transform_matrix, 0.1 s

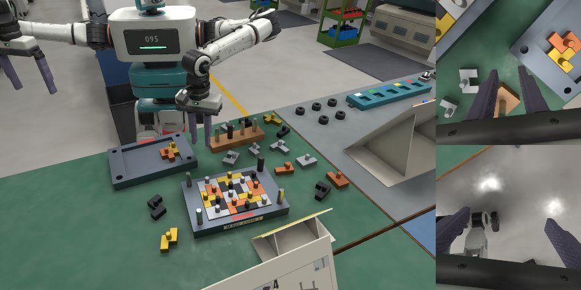R 360 -371 218, 0 0 -100, -26 -97 0, 128. L 510 187 92, 0 -1 -100, -30 -95 0, 34. Base. Camera 1211 238 638, -78 0 -63, 2 100 -2
right matrix: 0.967 -0.256 -0.004 0.360 -0.256 -0.967 -0.003 -0.371 -0.003 0.004 -1.000 0.218; gripper: 0.128
left matrix: 0.952 -0.305 0.003 0.510 -0.305 -0.952 -0.006 0.187 0.004 0.004 -1.000 0.092; gripper: 0.034
base: 0.000 0.000 0.000

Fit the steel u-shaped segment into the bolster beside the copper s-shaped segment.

right matrix: 0.967 -0.257 -0.004 0.360 -0.257 -0.967 -0.004 -0.371 -0.003 0.005 -1.000 0.218
left matrix: 0.953 -0.304 0.001 0.513 -0.304 -0.953 0.000 0.242 0.000 0.000 -1.000 0.084
